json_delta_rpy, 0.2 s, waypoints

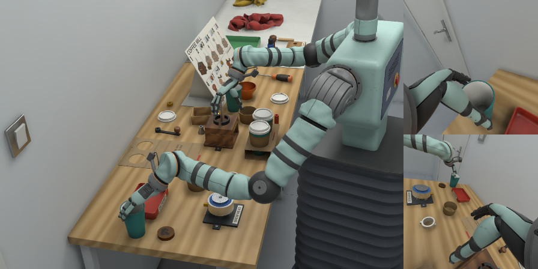R 462 -7 204, -23 21 -95, 67 74 0, 81, tips 13 -11 103, 18 89 104, 4 89 105. L 545 496 108, 48 -9 -87, -18 -98 0, 81, tips 13 11 103, 18 -89 104, 3 -89 105. Base. Camera -322 1490 1182, 44 -72 -54, -87 -48 -6

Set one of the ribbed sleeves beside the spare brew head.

{"right": {"position": {"x": -0.1, "y": 0.1, "z": 0.0}, "rotation": {"roll": 0.1, "pitch": 0.0, "yaw": -0.1}, "thumb": {"thumb_x": 0.0, "thumb_y": -0.6, "thumb_z": 0.0}, "index": {"index_x": 0.0, "index_y": 0.2, "index_z": -0.1}, "middle": {"middle_x": 0.0, "middle_y": 0.2, "middle_z": 0.0}}, "left": {"position": {"x": 0.1, "y": -0.3, "z": 1.0}, "thumb": {"thumb_x": 0.1, "thumb_y": -0.4, "thumb_z": 0.0}, "index": {"index_x": -0.1, "index_y": 0.8, "index_z": 0.0}, "middle": {"middle_x": 0.1, "middle_y": -0.1, "middle_z": 0.0}}}
